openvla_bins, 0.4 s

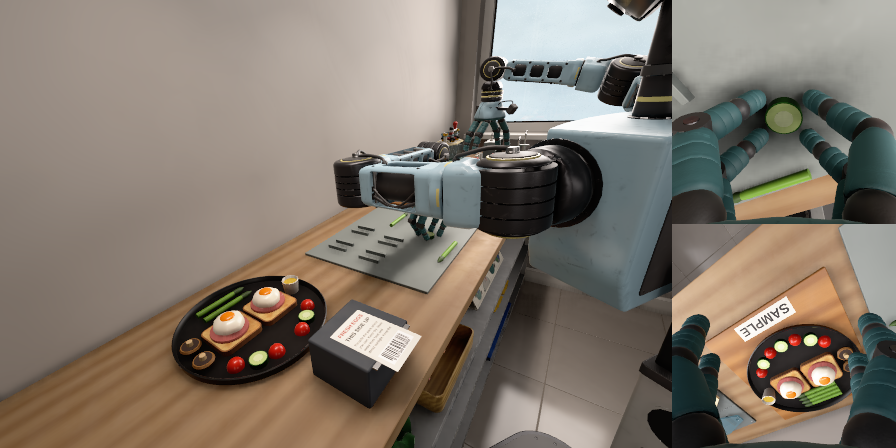R 479 -248 986, 9 92 39, -93 21 -29, 112, tips 19 -66 131, 19 66 131, -19 66 131, -19 -66 131. L 268 22 893, 8 92 39, 92 -22 33, 28, tips 19 22 131, 19 -22 131, -19 -21 131, -19 22 131. Base. Camera 418, -8 -92 -39

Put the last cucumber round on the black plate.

128 128 128 128 128 128 255 128 128 128 128 128 128 128 128 128 128 128 128 128 128 128 128 128 128 37 128 123 128 128 133 128 128 132 128 128 124 128 128 128 128
